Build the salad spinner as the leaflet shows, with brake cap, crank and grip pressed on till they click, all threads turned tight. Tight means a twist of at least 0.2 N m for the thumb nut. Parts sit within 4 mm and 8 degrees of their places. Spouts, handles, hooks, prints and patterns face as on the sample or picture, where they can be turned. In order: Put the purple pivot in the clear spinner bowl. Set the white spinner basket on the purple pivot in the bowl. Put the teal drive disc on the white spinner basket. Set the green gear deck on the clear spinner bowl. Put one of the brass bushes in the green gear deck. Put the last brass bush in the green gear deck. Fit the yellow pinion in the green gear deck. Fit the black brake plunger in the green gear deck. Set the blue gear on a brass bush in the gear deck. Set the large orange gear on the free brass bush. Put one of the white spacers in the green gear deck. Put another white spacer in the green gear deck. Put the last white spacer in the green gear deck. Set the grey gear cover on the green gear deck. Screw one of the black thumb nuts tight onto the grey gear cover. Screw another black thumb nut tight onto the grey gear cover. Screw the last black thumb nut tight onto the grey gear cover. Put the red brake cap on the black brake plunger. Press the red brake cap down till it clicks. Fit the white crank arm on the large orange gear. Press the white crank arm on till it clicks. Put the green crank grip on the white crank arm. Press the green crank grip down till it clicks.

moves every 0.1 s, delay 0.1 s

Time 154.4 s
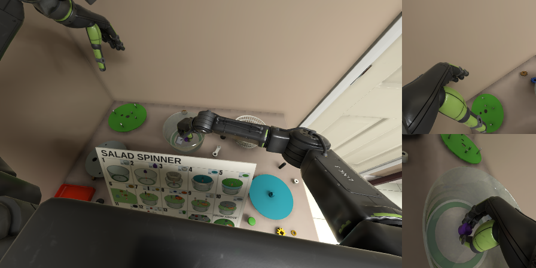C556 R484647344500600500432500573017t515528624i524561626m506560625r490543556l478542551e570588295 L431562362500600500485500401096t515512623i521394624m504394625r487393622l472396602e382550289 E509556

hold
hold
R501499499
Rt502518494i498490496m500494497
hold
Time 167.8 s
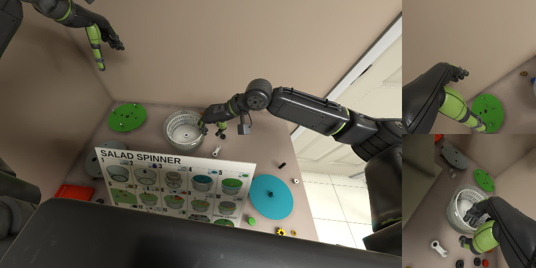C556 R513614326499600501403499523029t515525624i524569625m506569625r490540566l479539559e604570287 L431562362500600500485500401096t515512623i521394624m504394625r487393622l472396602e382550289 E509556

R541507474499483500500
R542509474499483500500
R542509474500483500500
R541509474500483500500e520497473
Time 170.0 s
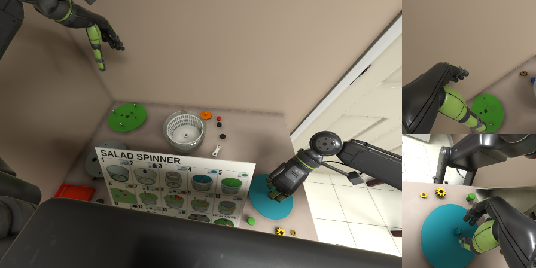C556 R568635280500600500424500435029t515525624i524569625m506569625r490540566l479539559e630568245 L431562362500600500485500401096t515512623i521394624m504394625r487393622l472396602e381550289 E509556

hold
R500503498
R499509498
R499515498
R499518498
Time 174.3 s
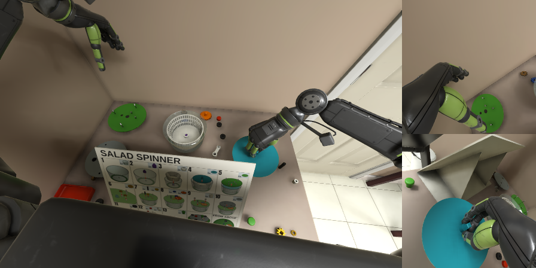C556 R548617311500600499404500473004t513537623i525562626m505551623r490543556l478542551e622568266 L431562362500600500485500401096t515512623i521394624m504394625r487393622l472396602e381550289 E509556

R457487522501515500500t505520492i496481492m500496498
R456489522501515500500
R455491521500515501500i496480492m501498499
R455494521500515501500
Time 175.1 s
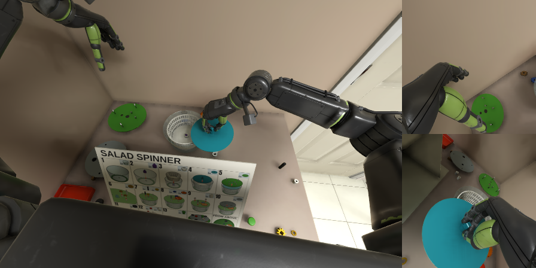C556 R510612331500600499401500517003t513538623i525562626m506550622r490543556l478542551e600567290 L431562362500600500485500401096t515512623i521394624m504394625r487393622l472396602e382550289 E509556

R456505521501516501500t506520492i495479492m500499500
R458508520501514501500
R462513518500513500500
R472515513500511500500
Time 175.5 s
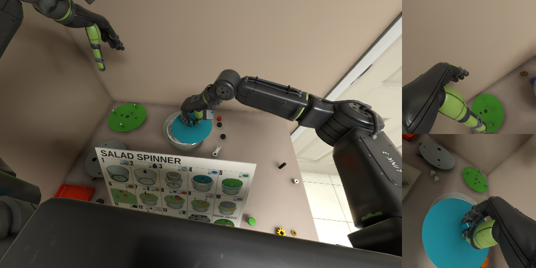C556 R491615341500600500407500538003t514538623i525562626m506550623r490543556l478542551e583568299 L431562362500600500485500401096t515512623i521394624m504394625r487393622l472396602e382550288 E509556

R484513507501507500500
R494509503i495478491
hold
Rt506520492i497479491
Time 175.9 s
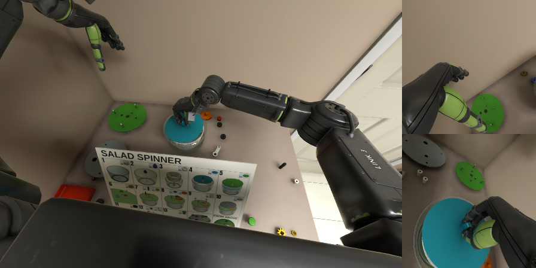C556 R484621344500600500411500546003t515538623i523563626m506549623r490543556l478542551e574570301 L432562362500600500485500401096t515512623i521394624m504394625r487393622l472396602e382550289 E509556

Rt504520492i499480492m500502501
Ri497478491
R502500499500500502500i494478490
R504503500500500505500
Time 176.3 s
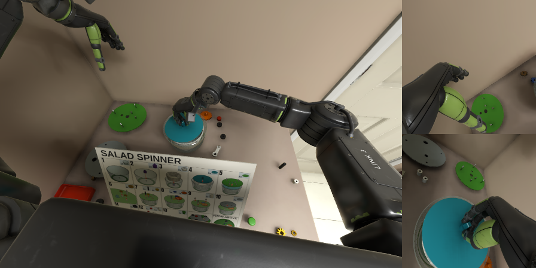C556 R484621344500600500411500546003t514538623i524563626m506550623r490543556l478542551e574570301 L431562362500600500485500401096t515512623i521394624m504394625r487393622l472396602e382550289 E509556

R505504500499500506500i498479492
R506505500499500507500
R504503500499500505500i498476491m500503502
hold
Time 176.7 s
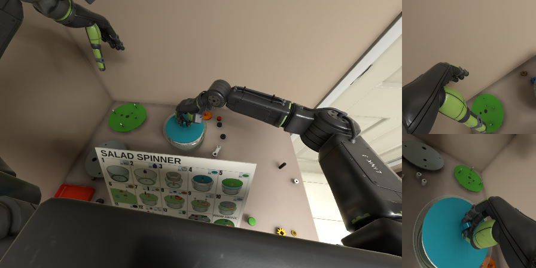C556 R486623345491600499411492546003t514538623i526562626m506550623r490543556l478542551e578574299 L431562362500600500485500401096t515512623i521394624m504394625r487393622l472396602e382550289 E509556

R501499499500500501500i495477490m501500500
Ri497478490m500501500
hold
R501498499
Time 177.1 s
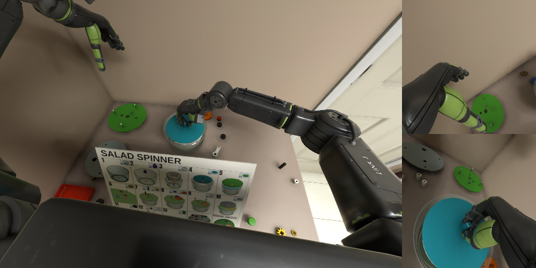C556 R486623345490599498411491546003t514538623i523563626m506550623r490543556l478542551e578575298 L431562362500600500485500401096t515512623i521394624m504394625r487393622l472396602e382550289 E509556

Ri497478491m500502501
R501498499
hold
Rt505519492m501503502
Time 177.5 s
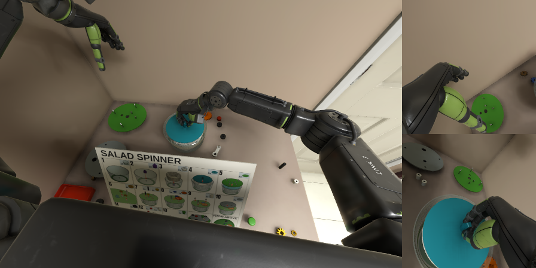C556 R486623345490599498411491546004t514538623i522563626m505549622r490543556l478542551e578575298 L431562362500600500485500401096t515512623i521394624m504394625r487393622l472396602e382550289 E509556

hold
hold
R501500498
R501502498
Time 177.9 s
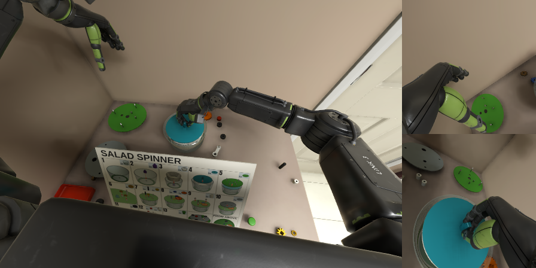C556 R486623345490599498411491546004t515538623i522564626m506549623r490543556l478542551e578575298 L431562362500600500485500401096t515512623i521394624m504394625r487393622l472396602e382550289 E509556

R501503499i499478492
R501504499e498499501
R500504498t503519493i496476490
R501503499
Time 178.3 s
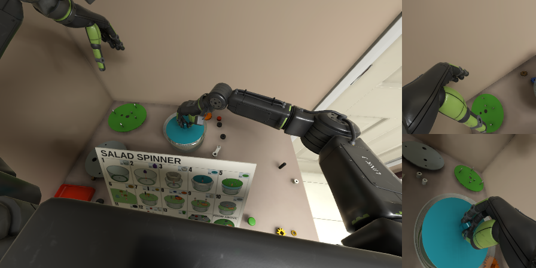C556 R486625345490599498411491546003t514539623i527562626m506551624r490543556l478542551e578576298 L431562362500600500485500401096t515512623i521394624m504394625r487393622l472396602e382550289 E509556

Rt506518493i495478491m500501500
Ri498480492m500503501
Ri497478491m500503502
R501500499i494477490m500501501
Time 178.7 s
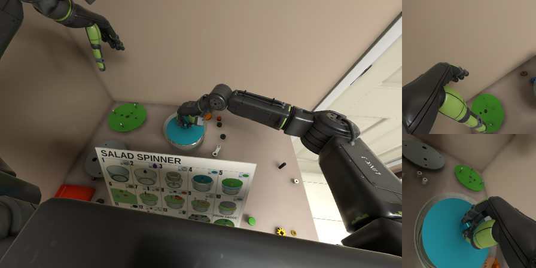C556 R486626345490599499411491546003t513538623i525562626m506551623r490543556l478542551e578576298 L431562362500600500485500401096t515512623i521394624m504394625r487393622l472396602e382550289 E509556

hold
hold
Rt507518493i496478491
hold
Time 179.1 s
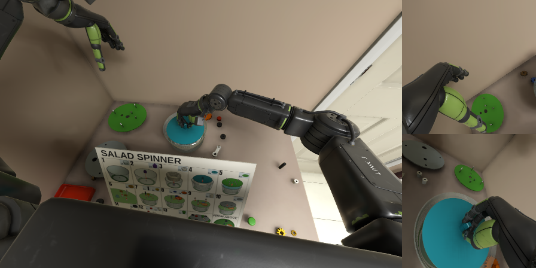C556 R486626345490599499411491546003t513538623i525562626m506551624r490543556l478542551e578576298 L431562362500600500485500401096t515512623i521394624m504394625r487393622l472396602e382550289 E509556

Ri494477490m500502501
Lr500504501
Rt509518493i494479491 Li501500500m501500500r500524499l501512505
Ri499480492 Li502500500m502500500r501557481l504543504
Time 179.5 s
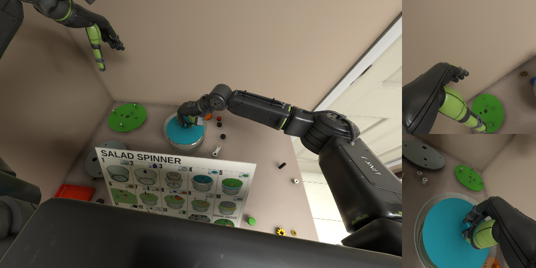C556 R486626345490599498411491546004t514538623i521563626m505550623r490543556l478542551e578576298 L431562362500600500485500401096t515512623i521394624m504394625r487397622l472396603e382550289 E509556

Li502500500r502558455l507562480
Rt505518492i496476490 Lr503535451l505548456
Lr501510470l502519458
Rt504517494i494478491m500492495 Ll500501480
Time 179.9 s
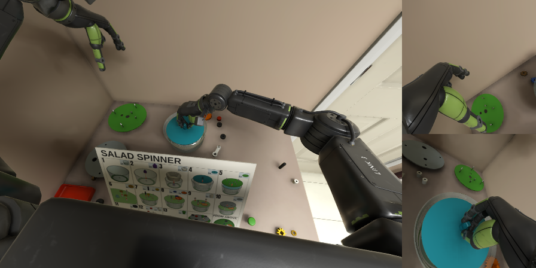C556 R486626345490599498411491546004t515538623i527562626m506552624r490543556l478542551e578576298 L431562362500600500485500401096t515512623i523394624m506394625r490460575l478463574e382550289 E509556

Lr500500495l501500494
Rt507517493i493478490m500494496 Lr500499495l501499496
Rt505511496i496487495m500499499 L500499500500499500500t500491501i500512501m500509500
Rt501502499i500498499m500501501 L499500503500497500500t500488501i500515501m500512500
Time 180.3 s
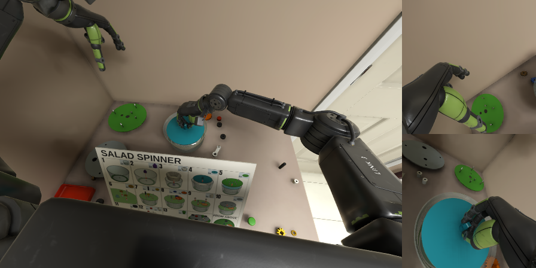C556 R486626345490599498411491546002t514537623i526561626m506548621r490543556l478542551e578576298 L431562362500600500485500401096t515512623i523395625m506394625r490460567l479461560e382550289 E509556

R501498499t500499500i501502500m500504501 L496503507501493499500t500486501i501513500m500512500
R501494499t500497500i501503500m500506501 L492507512501488499500t500488500i501511500m500512500
R501487499t500492501i499506500m500513502r500499501l500499501 L489511514501484498500t500488500i500510500m500512500
R501476499500501500500t501491500i497505499m500514502r500499502 L489516514501483498500t500495500i500505500m500511500
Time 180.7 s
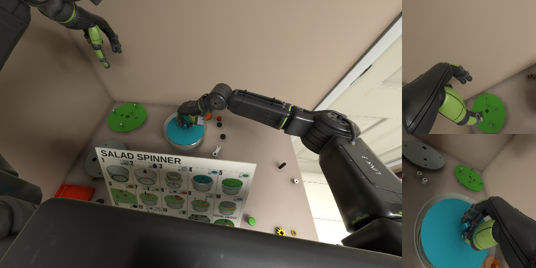C556 R486625345490599498411492546009t514535623i527565626m506553622r490543556l478542551e578575298 L429564366502600501498501400067t515494624i524414625m506411625r490460566l479461559e382550289 E509556

R505469499500502500500t501495501i497501500m500510502r500498506l500499504 L488519513502482499500t500496500i500504500m500505500
R512466501500506500500i498498500r500499504 L488521512502482499500i500502500m500501500
R520467503500510499500m500502501r500499507l501499506 L488522511502482499500t501482498i499509499m500507498r500500499l500500499
R529472504500514498500 L488523509502482499500t500498500i500502500m500502500r501500500l500501500
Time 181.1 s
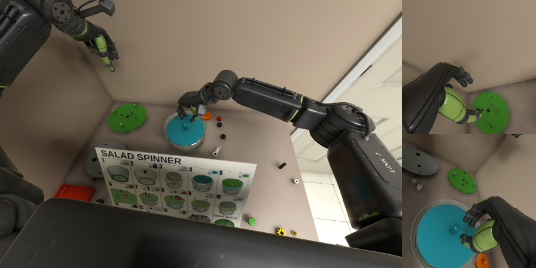C556 R489612345490599499415492551023t515528624i524567626m506565625r490541561l478540555e581570299 L423574373504600503525502403054t515488624i524420625m506419625r490460566l479461559e383553290 E509556

R535477506500516499500r500499503l501499504 L487522507503482499500t500502500i500498500m501500500r500500501l500500501
R538480507500517499500r500500502e524484492 L486523506503482499500r500500501l500500501
R539483507500517498500t500499500 L486524505502482499500
R540485507500517498500 L486524504502482499500
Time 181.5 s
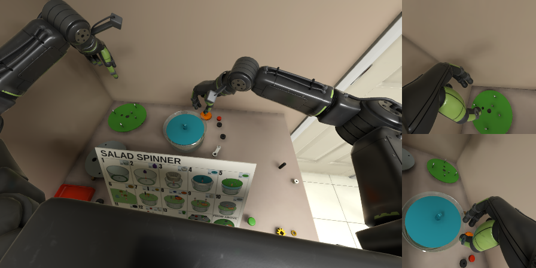C556 R504602349492600501429493570023t515528625i524566626m506566625r490540566l479539559e591563296 L417584377504600508550505414051t515486624i524420625m507420625r490460566l478461560e383556290 E509556

R540487508499517498500 L486523502502482499500
R541488508499517498500 L486524501503482500500
R541488507499517498500 L486525500503482500500e504506504
R541489507500517499500 L487525499502482500500
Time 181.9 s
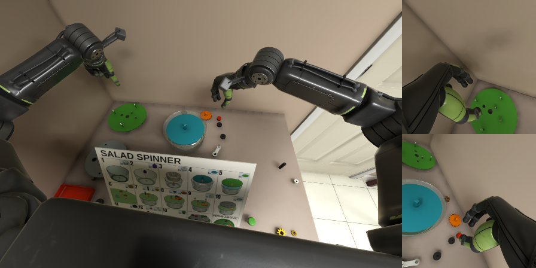C556 R522597352495600502449496586024t515527625i524566626m506566625r490541566l479539560e601559291 L410595378502599512572507431052t515487624i524420625m507420625r490460566l478461560e384560291 E509556

R542490508500517499500 L488524498502482500500
R542491508499517498500 L489525497502482500500
R542492508499517498500e511491491 L489525497503482500500
R542492508499517498500e512491490 L489526497503482501500
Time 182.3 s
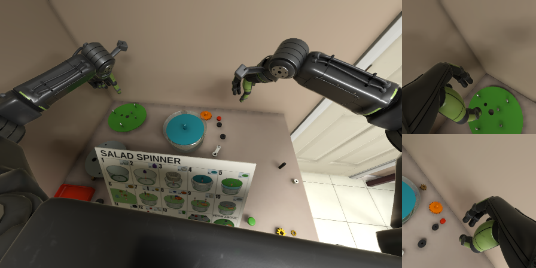C556 R539593356497600502473497596024t515527625i524566626m506566625r490541566l479539560e607556286 L404607378499599515588508453052t515487624i524420625m507420625r490460566l478461560e386564292 E509556

R542494508499516499500e511493490 L489526496502482501500
R540497507498516499500 L491527496502483501500
R535497507499514499500 L492525496502483501500
R526500505499510499500 L493528496502482501500
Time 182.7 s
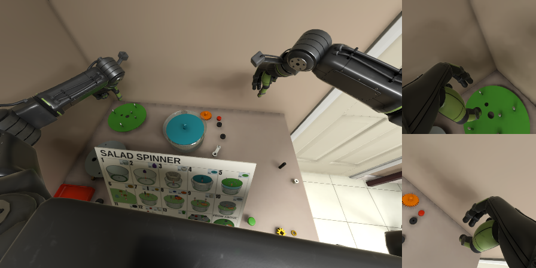C556 R557591359499600501497499600024t515527625i524566626m506566625r490541566l479539560e612553282 L399618377493598518597511478052t515487624i524420625m507420625r490460566l478461560e389569295 E509556

R515501502500506499500 L493526496502482501500
R507500500 L494526496502483501500
R502500499500501500500 L495523496502485501500e516510510
L498516497501489501500
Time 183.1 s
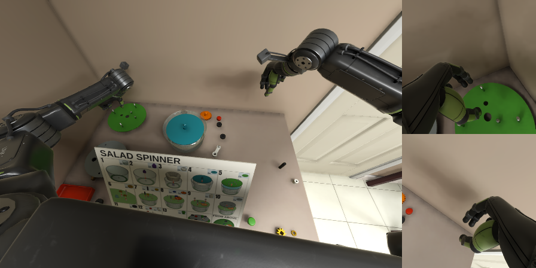C556 R562592361500600500505500600024t515527625i524566626m506566625r490541566l479539560e614553280 L396630376487598518599512504052t515487624i524420625m507420625r490460566l478461560e395575298 E509556

L499508498501494501500
R500499498 L500503499
hold
L501498499500500500500
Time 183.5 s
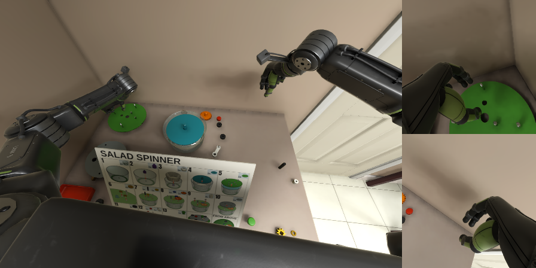C556 R562592361500600500505500600024t515527625i524566626m506566625r490541566l479539560e613553280 L395635375485597518598513512052t515487624i524420625m507420625r490460566l478461560e398578300 E509556

hold
L500501498
L499506498
L499512497
L499518497
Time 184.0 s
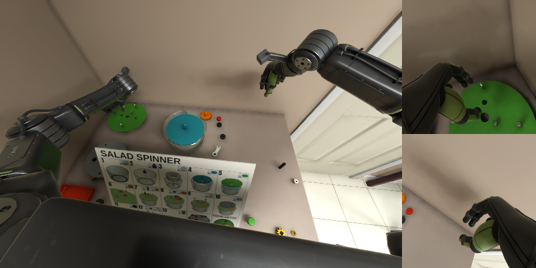C556 R562592361500600500505500600024t515527625i524566626m506566625r490541566l479539560e613553280 L395636375485597518598513512052t515487624i524420625m507420625r490460566l478461560e399578300 E509556

L499521497
L500520498
L500516499
L500510499
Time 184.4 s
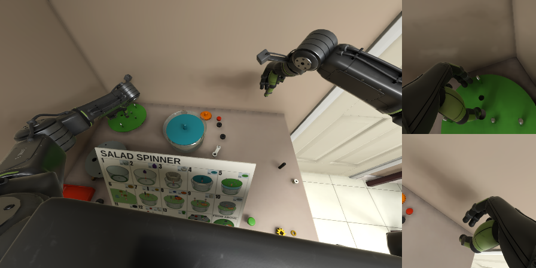C556 R562592361500600500505500600024t515527625i524566626m506566625r490541566l479539560e614553280 L395645375485597518598513512052t515487624i524420625m507420625r490460566l478461560e401582299 E509556

L501504499
hold
Lm499500501
Lm499500501
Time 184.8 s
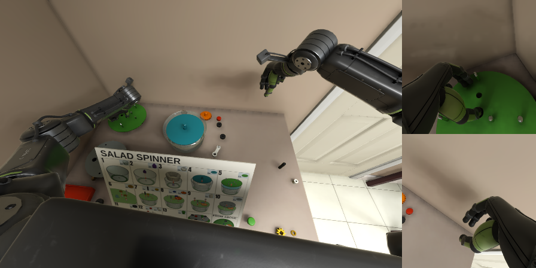C556 R562592361500600500505500600024t515527625i524566626m506566625r490541566l479539560e613553280 L394648375484597518598514512052t515487624i524420625m507420625r490460566l478461560e402583300 E509556

hold
L500500499500501499500
L501500499499503499500
L501501500499507499500
L501501502499512500500m500500501
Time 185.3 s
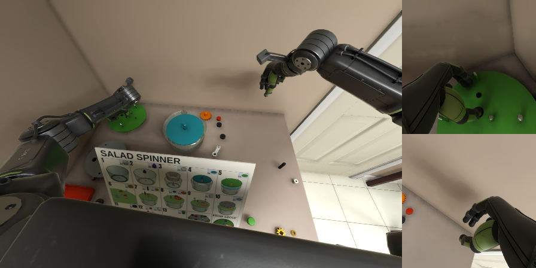C556 R562592361500600500505500600024t515527625i524566626m506566625r490541566l479539560e613553281 L394647375485597518599513509052t515487624i524420625m506419625r490460566l478461560e401583299 E509556

L501500504499516500500
L502500504498518500500e488493494
L503500503498519499500
L503500504498519499500
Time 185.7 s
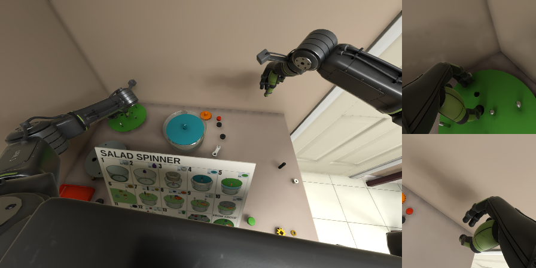C556 R562592361500600500505500600024t515527625i524566626m506566625r490541566l479539560e613553281 L395647377489598518598514486052t516487624i523420625m506420625r490460566l478461560e397581297 E509556

L503500504498519500500t498500500
L504500503498519500500m501500500
L505500503499519500500i501500500
L505500503499519501500t497500500
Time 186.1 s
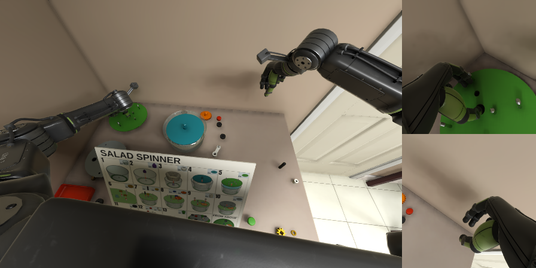C556 R562592361500600500505500600024t515527625i524566626m506566625r490541566l479539560e613553281 L397647379494598518591513460052t517486624i523420625m507419626r490460566l478461560e392579293 E509556

L505500503498519501500
L505500502498519501500t497501500
L506499502498519501500t497501500
L506499502498519501500m499500500
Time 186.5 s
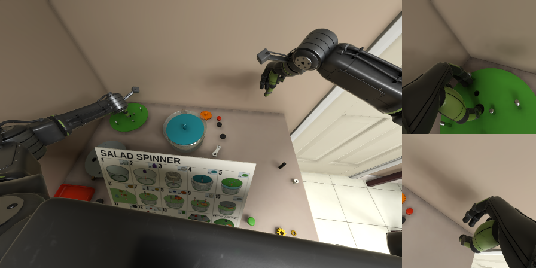C556 R562592361500600500505500600024t515527625i524566626m506566625r490541566l479539560e613553281 L399647380497598517576513437051t516486624i523420625m507419625r490460566l478461560e389577290 E509556

R501499499 L506499502499519501500t497502500i501500501
L506499501499518502500e495493497
L507499501499518502500e496493498
L507499502499519501500t498502500i501500500e496494498
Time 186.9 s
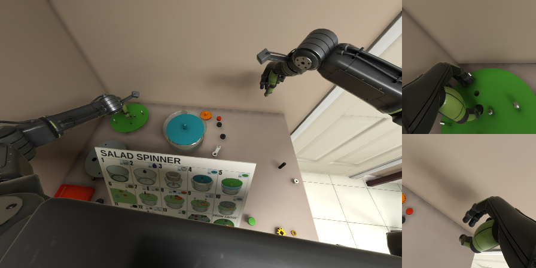C556 R562592361500600500505500600024t515527625i524566626m506566625r490541566l479539560e614553281 L401648381499599515556513418051t515486624i524420626m506420625r490460566l478461560e386575288 E509556

L507499501499519501500t498502500
L507499500499518502500
L507499500500518502500i501499499
L508499500500518502500
